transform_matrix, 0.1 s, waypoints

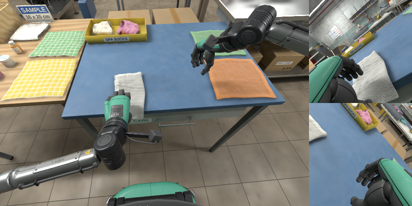R 521 -218 919, 0 0 -100, 94 34 0, 32, tips 15 24 124, 21 70 125, 4 70 125, -13 71 122, -27 72 109. L 415 55 841, 49 0 -87, -87 -2 -49, 55, tips 15 -13 125, 21 -82 125, 4 -83 125, -13 -84 122, -28 -86 109. Base. Head -5 47. Camera 131 -20 1268, 57 -5 -82, -8 -100 0
right matrix: -0.340 0.940 -0.002 0.521 0.940 0.340 0.001 -0.218 0.002 -0.001 -1.000 0.919; gripper: 0.032; thumb: 0.015 0.024 0.124; index: 0.021 0.070 0.125; middle: 0.004 0.070 0.125; ring: -0.013 0.071 0.122; little: -0.027 0.072 0.109
left matrix: 0.019 -0.870 0.492 0.415 -1.000 -0.021 0.001 0.055 0.010 -0.492 -0.870 0.841; gripper: 0.055; thumb: 0.015 -0.013 0.125; index: 0.021 -0.082 0.125; middle: 0.004 -0.083 0.125; ring: -0.013 -0.084 0.122; little: -0.028 -0.086 0.109
base: 0.000 0.000 0.000
head: -0.080 0.820

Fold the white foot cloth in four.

right matrix: -0.340 0.940 -0.002 0.522 0.940 0.340 0.001 -0.218 0.002 -0.002 -1.000 0.919; index: 0.021 0.071 0.125; middle: 0.004 0.071 0.125
left matrix: -0.046 -0.724 0.688 0.397 -0.999 0.025 -0.039 0.054 0.011 -0.690 -0.724 0.817; gripper: 0.058; thumb: 0.015 -0.011 0.125; index: 0.021 -0.083 0.125
head: -0.071 0.819
